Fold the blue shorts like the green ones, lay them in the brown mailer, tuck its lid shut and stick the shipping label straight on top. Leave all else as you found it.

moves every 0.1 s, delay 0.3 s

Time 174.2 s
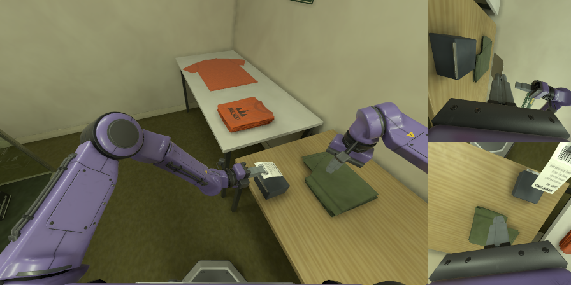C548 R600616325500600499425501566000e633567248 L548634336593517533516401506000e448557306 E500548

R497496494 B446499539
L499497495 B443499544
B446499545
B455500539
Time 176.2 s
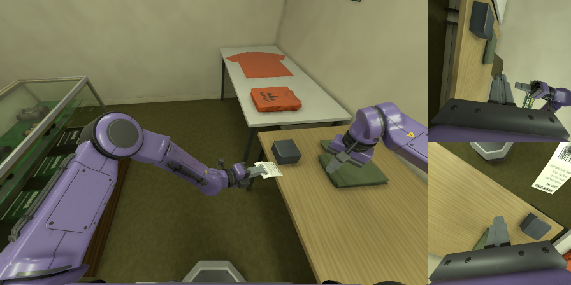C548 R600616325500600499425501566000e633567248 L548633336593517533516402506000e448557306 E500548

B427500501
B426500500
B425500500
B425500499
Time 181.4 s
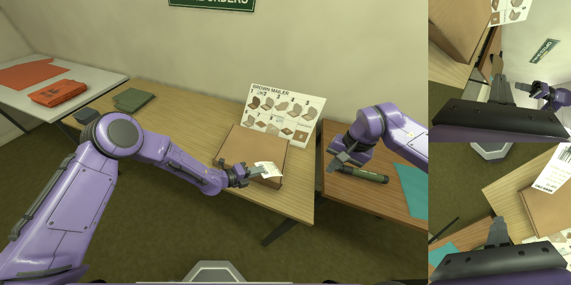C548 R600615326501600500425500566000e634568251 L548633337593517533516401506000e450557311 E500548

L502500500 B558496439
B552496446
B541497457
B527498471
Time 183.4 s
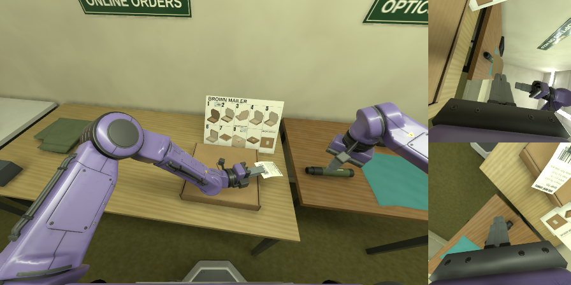C548 R600616325500600499425501566000e633567248 L548634336593517533516402506000e448556306 E500548

R492502511500516500500 L488501502500490501500
R490503511500516500500 L487502503500489501500
R488503511501516500500 L486503502500489501500
R486503512501516500500 L485503503500488501500
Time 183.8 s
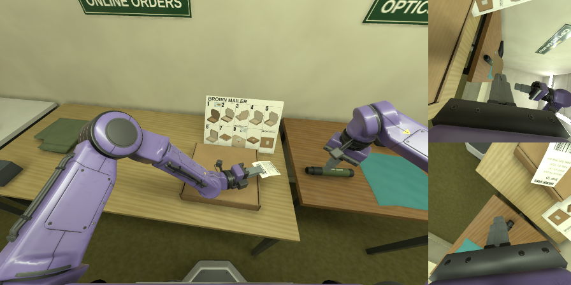C548 R598616328500600499437501578000e632565252 L545634337589518542516402508000e448555306 E500548

R484504513501516500500 L485503503499488501500
R482505515500516500500 L484503503499488501500
R480507516500516501500 L483504504499487500500e501501500
R478508517500516501500 L482505504500486500500e501503501
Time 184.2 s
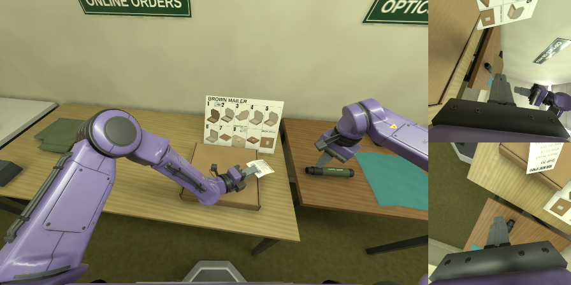C548 R593618333501600500455501589000e630562258 L539635338581519555516402511000e449554306 E500548

R475509518501516500500 L481505505500485501500e502505501
R473510519501515500500 L480506505499484501500e505503500
R470512519501514500500 L480506506499484501500e505504500
R468513520500513500500 L479507506499484501500
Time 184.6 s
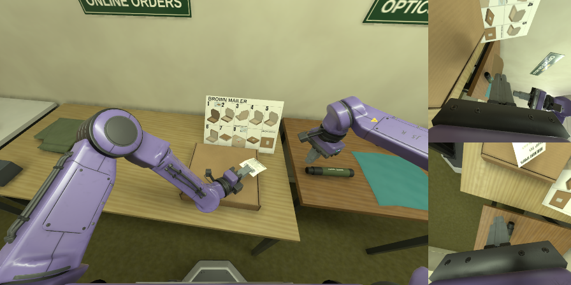C548 R585621339500600499474501597000e626559266 L533636339570520568514402514000e449554306 E500548

R465515521500512500500 L480507508499484501500
R463517521501511500500 L480509509499484500500
R462519520501510501500 L482509510499485500500
R462520519501509501500 L483510509499486501500
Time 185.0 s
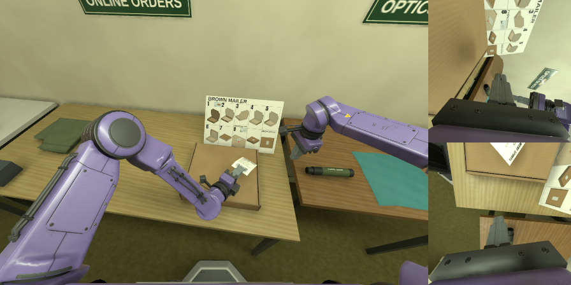C548 R573625346500600499492501600000e619557278 L525639341555522581513402518000e451556306 E500548

R462520519501507500500 L484509510499486501500
R462521518501506500500 L484509510499486500500
R461521518500506500500 L485509510499487500500
R461521518500506500500 L485510510499488500500e500511502
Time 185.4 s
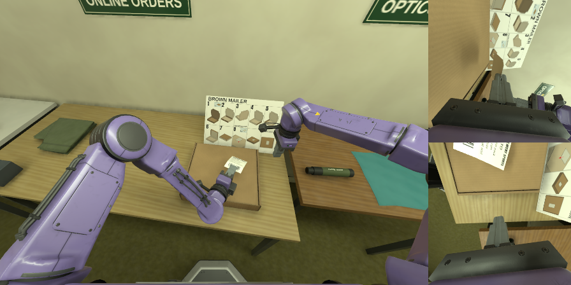C548 R559633354500600500504500600000e609559289 L519642345539523589509403521000e453558306 E500548

R462521517501505500500 L486510510499488501500
R463521517501504500500 L486510510499488501500
R469517514501503500500 L489508508499490500500
R477513510 L492506506499493500500
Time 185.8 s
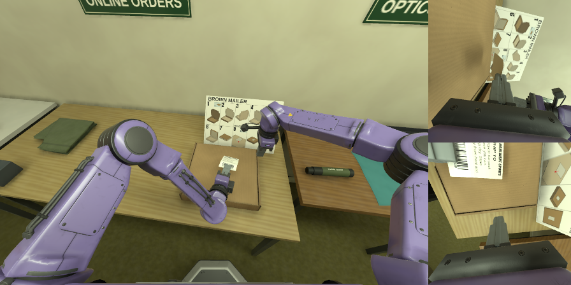C548 R547640359500600499511501599000e597563299 L514646348526524593506403524000e454562306 E500548

R487507506 L496503503499496500500
hold
hold
L500500499
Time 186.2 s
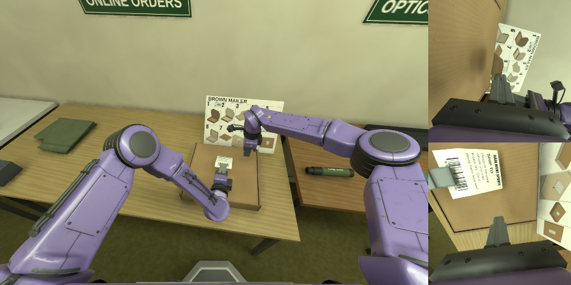C548 R536646364501600499514500599000e588567303 L510649351515526595504403525000e455565306 E500548

hold
R500500500
R497501500 L500502500
R495502500 L500504500
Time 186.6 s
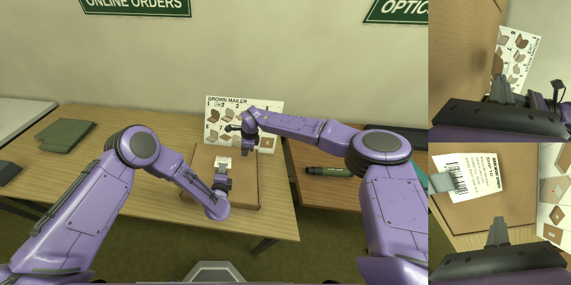C548 R535646364500600500514500599000e588567304 L510649351514526596504403526000e455565307 E500548

R491503501 L500507500
R489503502500501501500 L500509500
R487504502 L500510500
R486504502 L500510500
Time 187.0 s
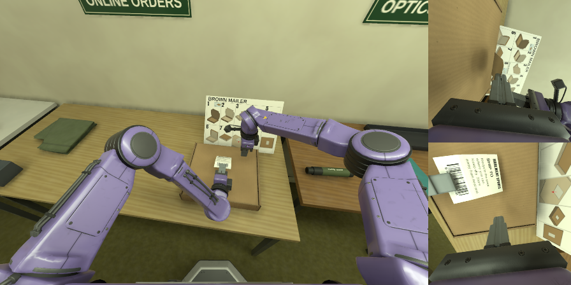C548 R534647364500600500514500599000e587568304 L510650351514526596504403526000e456566307 E500548

R487505502 L501509500
R487505502 L501508500
R487506502 L500508500
R487506502 L499508499
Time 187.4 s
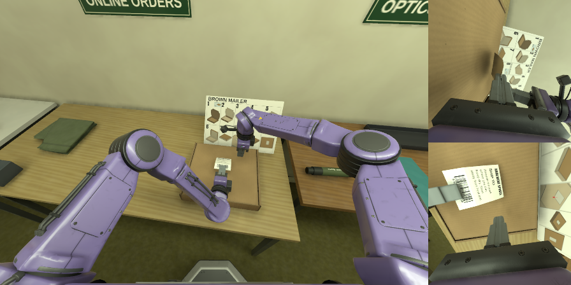C548 R529648365500600500515500599000e583569306 L510653351514526596504403526000e457569306 E500548

R488506502 L499508498498501500500
R488506502 L500507498496501501500e493505502
R488507502 L500507497494500501500
R488507502 L499507497493500501500
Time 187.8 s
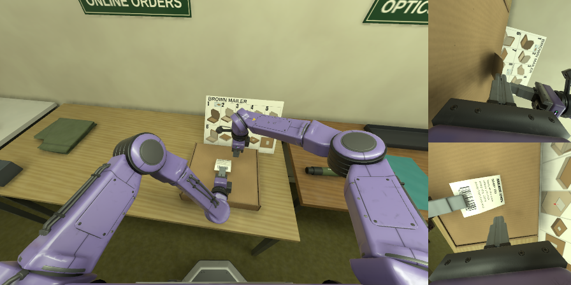C548 R524651366500600500515500599000e578571307 L510657351514527595504404526000e458571306 E500548

R489507502 L499507496493500501500
R489507502 L499506497494500501500
R489507502 L500506497495500501500
R489508502 L500505498495500501500
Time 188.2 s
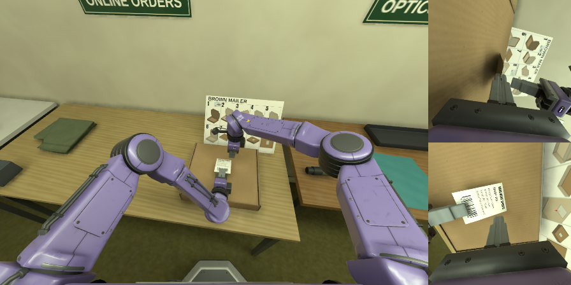C548 R520653367500600500515500599000e574573308 L510659350514533593505406533000e454572307 E500548

R489508502 L500506498494500501500
R490510502 L499505498493500501500
R491511501 L500506498493500501500
R493511501 L500505498494500501500e496497501
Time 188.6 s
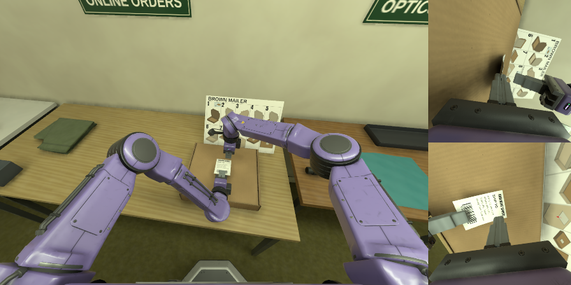C548 R516656368500600500515500599000e569575308 L510661349513541590506409540000e452572308 E500548

R495509501e494508500 L500505499495500500500e501495501
R497507500 L500503499496500500500e504492499
L500502499
R499500500
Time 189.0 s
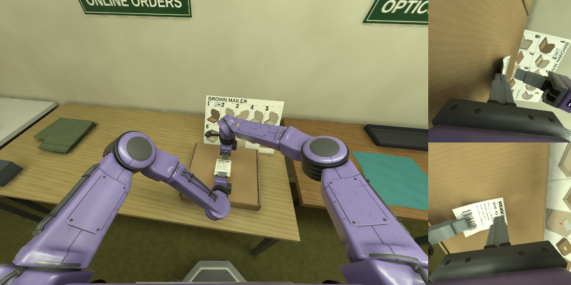C548 R513661368500600500515500599000e566579308 L510664349513548587507412548000e451572308 E500548

hold
R499500500
hold
R500501500
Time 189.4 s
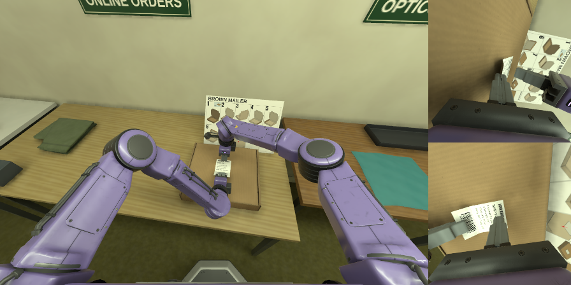C548 R512661368500600500515500599000e565579308 L509664349513550586507413549000e452570308 E500548

R500503500
R500506500
R500510501
R501513502500499499500
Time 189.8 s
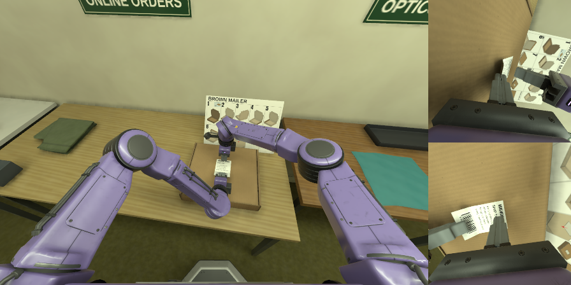C548 R512661368499600500515500599000e565579308 L509664349513550586507413549000e452570308 E500548

R501513502
R500510501
hold
R500502500
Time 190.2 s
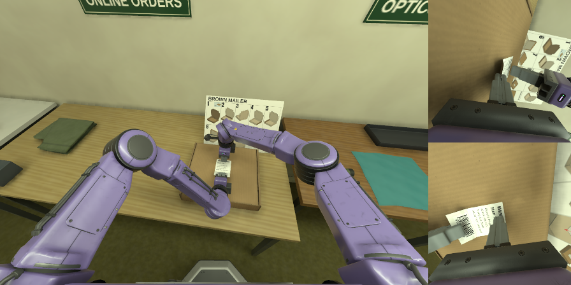C548 R513666369500600500514500599000e563582308 L509664349513550586507413549000e452570308 E500548

hold
hold
hold
R500500500
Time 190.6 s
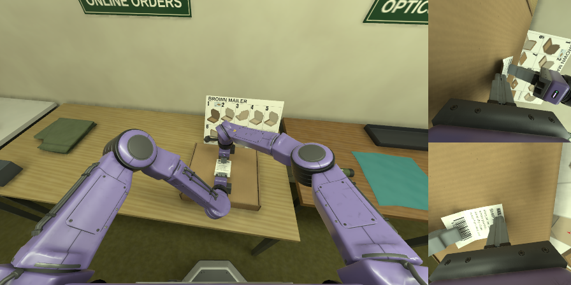C548 R512667369500600500514500599000e562583308 L509664349513550586507413549000e452570308 E500548

R500502500
R500503500
R500505500
R500500500
hold
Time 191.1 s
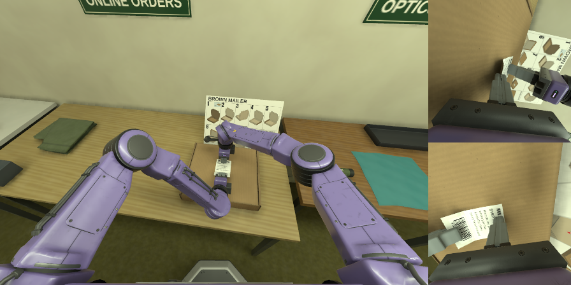C548 R512667369500600500514500599000e562583308 L509664349513550586507413549000e452570308 E500548

hold
hold
hold
hold
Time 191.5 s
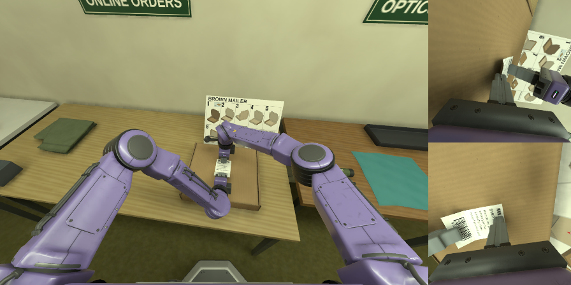C548 R512667369500600500514500599000e562583308 L509664348513550586507413549000e452570308 E500548

hold
R500502500
hold
R500503500
hold
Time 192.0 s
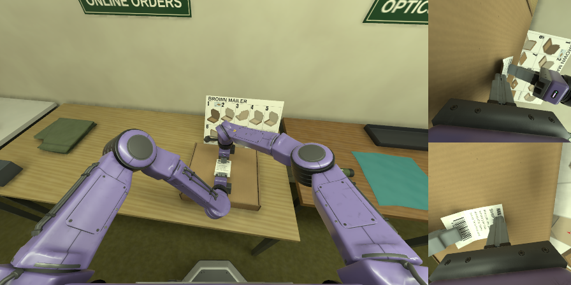C548 R512667369500600500514500599000e562583308 L509664349513550586507413549000e452570308 E500548

hold
hold
hold
L500498500500500500513
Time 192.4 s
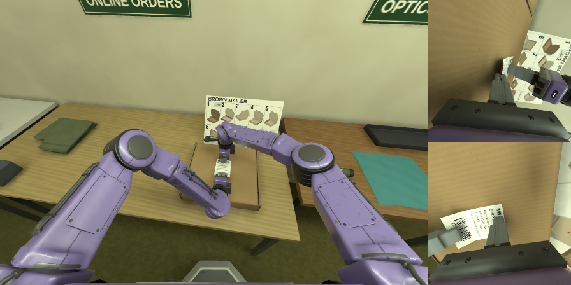C548 R512667369500600500514500599000e562583308 L509664349513550586507413549000e452570308 E500548

L500496499
hold
hold
hold
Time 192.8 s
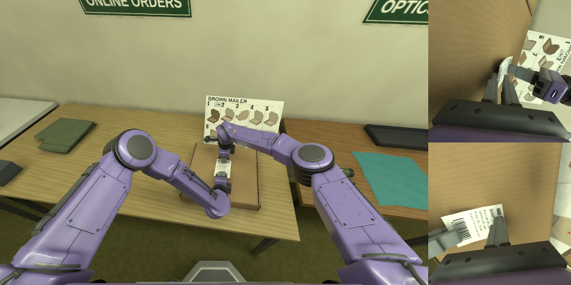C548 R512667369500600500514500599000e562583308 L510663349513550586507413549014e452569308 E500548

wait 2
L499500499
L499499496499500500500
L499498493
L499497491
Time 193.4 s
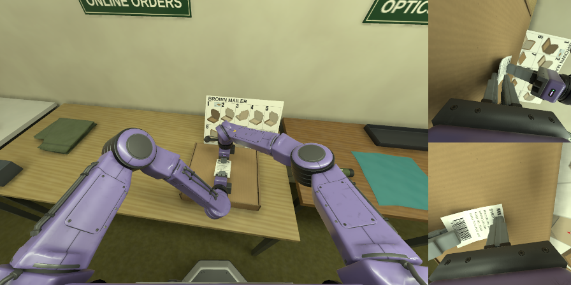C548 R512667369500600500514500599000e562583308 L509663348513550586507413549014e452569308 E500548

L498497490
L498497490
L498497492
L499498494
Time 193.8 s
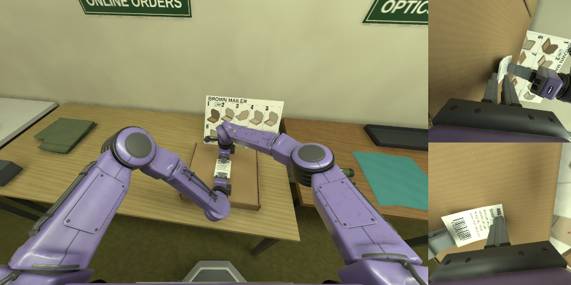C548 R512667369500600500514500599000e562583308 L509661345513550585507414550014e452567308 E500548

hold
hold
hold
hold
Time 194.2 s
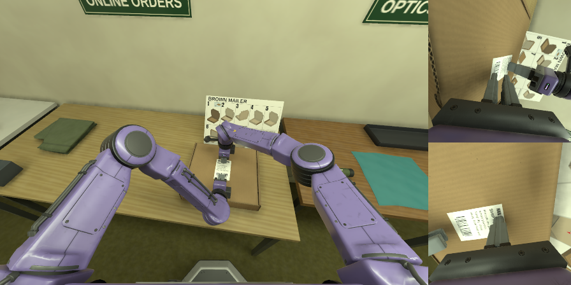C548 R512667369500600500514500599000e562583308 L508661342513550585507414550014e452566308 E500548

hold
L499496495
L498492489
L495486481500500501500e501487498
L493483476e499484498
L490480474
L488481473
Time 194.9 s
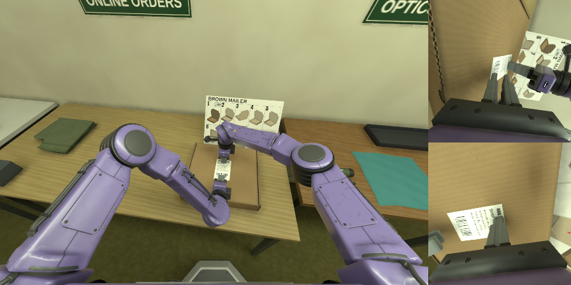C548 R512667369500600500514500599000e562583308 L508659340513550585507414550014e453563307 E500548

L484482474
L481484475499499500500
L478485477498499500500
R500503500 L477486479e489484497
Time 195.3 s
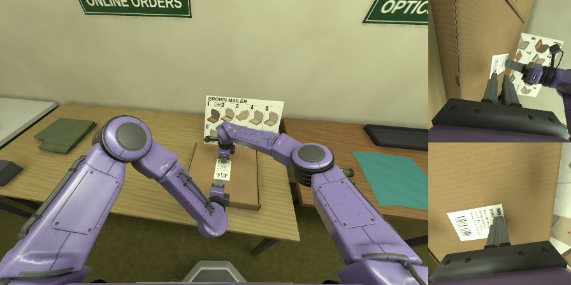C548 R512667369500600500514500599000e562583308 L503651329513550585508414550014e452556306 E500548

L480489483498500501500e488488498
L484492487
L491496493
hold
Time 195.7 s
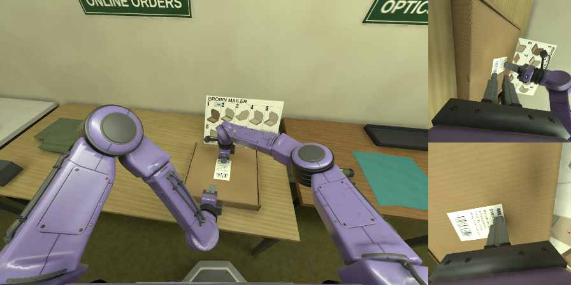C548 R512667369500600500514500599000e562583309 L496646321512552584508415552014e449550305 E500548

hold
hold
hold
hold
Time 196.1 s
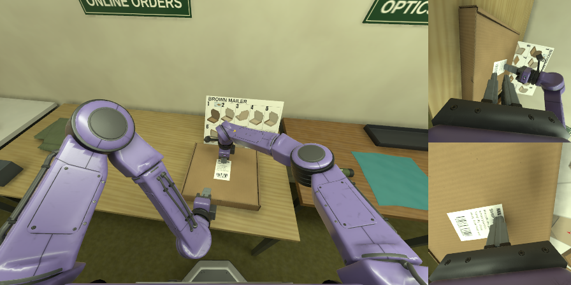C548 R512667369500600500514500599000e562583308 L493645318512553584508415552014e448548304 E500548

L500501502
hold
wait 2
R500500500
R500500498500501500500
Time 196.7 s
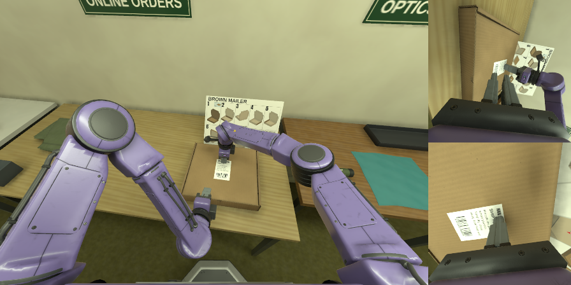C548 R512667369500600500514500599000e562583308 L493645319512553584508415552014e448548304 E500548

R499500491
R498500485
R498501485
R499503491
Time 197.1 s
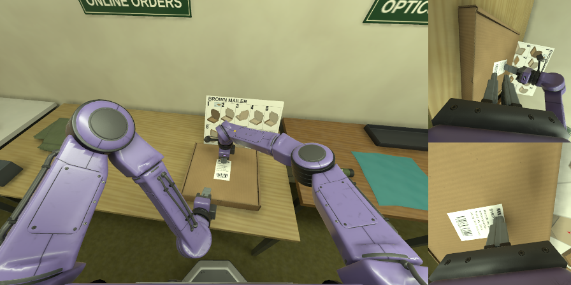C548 R512667367500600500515500599000e564583308 L493645318512553584508415552014e448548304 E500548

R500504497
R500505499
R500506499
hold
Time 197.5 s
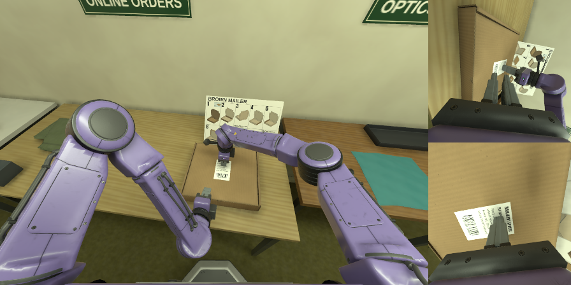C548 R512667365500600501515499599000e566582308 L493645319512553584508415552014e448548304 E500548

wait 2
R500502499
R500499497
R499498492
R498498486
R498498486
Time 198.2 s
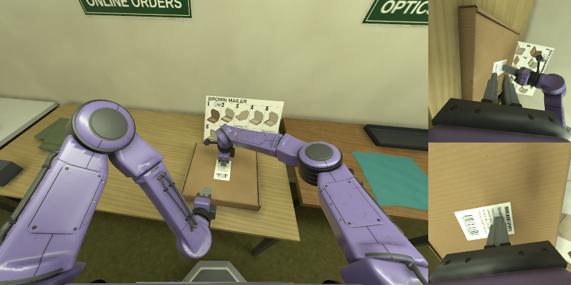C548 R512667364500600501515499599000e567582308 L493645318512553584508415552014e448548304 E500548

R498500490
R499502496
R500505499
R500505500
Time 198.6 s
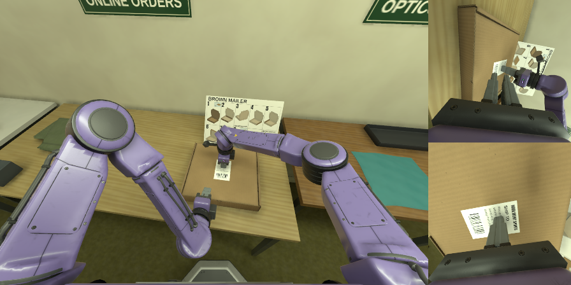C548 R511667360500600500515500599000e569581308 L493645319512553584508415552014e448548304 E500548

R500504500
hold
hold
hold
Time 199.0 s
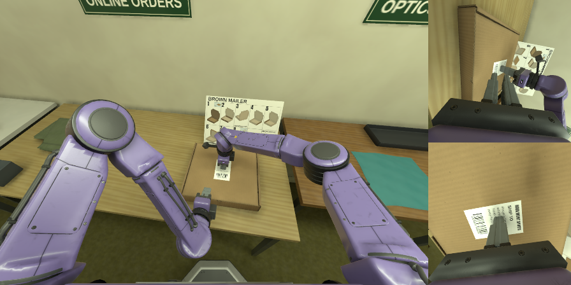C548 R511667360500600501515499599000e569581308 L493645319512553584508415552014e448548305 E500548

R500501500
R500498499
R499497493
R498497487
R498498486
R499500489
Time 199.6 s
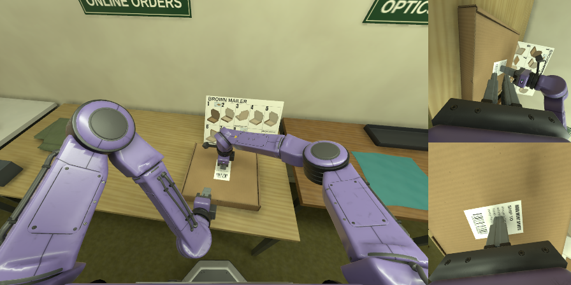C548 R511667359500600500515500599000e570580308 L493645318512553584508415552014e448548304 E500548

R499503495
R500505498
R499505500
R500504500
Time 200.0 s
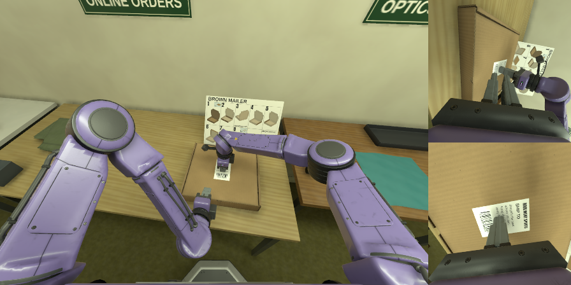C548 R511667355500600500515499599000e572580308 L493645319512553584508415552014e448548304 E500548

hold
hold
hold
R500501500
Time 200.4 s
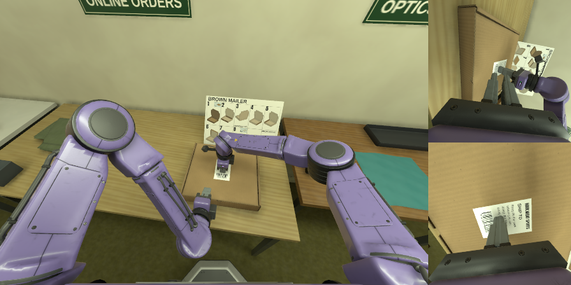C548 R510667355500600501515499599000e572580308 L493645319512553584508415552014e448548305 E500548

R500498499
R499497493
R498496487
R498498486
R499500490
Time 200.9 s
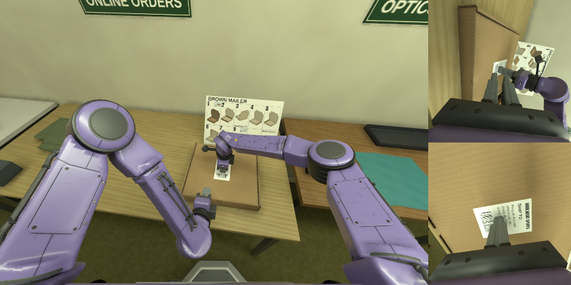C548 R510667354500600500515500599000e572579308 L493645318512553584508415552014e448548304 E500548

R499503495
R500504499
R500505500
R500504500
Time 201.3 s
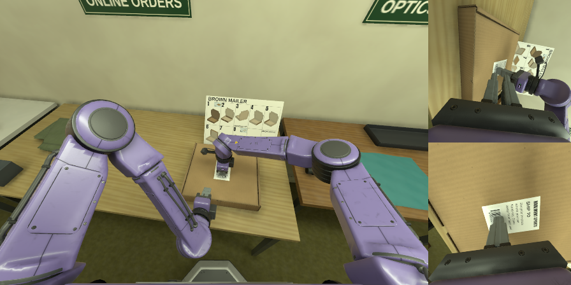C548 R510667350500600500515500599000e574579308 L493645318512553584508415552014e448548304 E500548

hold
R500504500
hold
hold
